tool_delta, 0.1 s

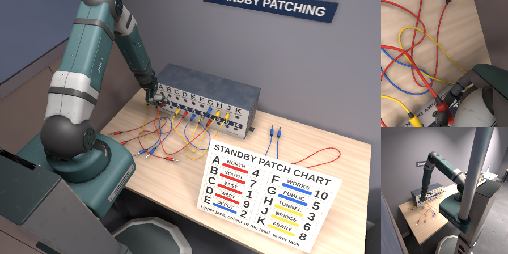R -159 830 858, 65 74 15, -74 57 36, 3, tips 18 35 106, 18 59 108, 7 46 62. Base. Camera 963, -3 76 65, 100 5 0

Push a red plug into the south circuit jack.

R498500501500504498497t501510496i502490495m500500500 B500500500
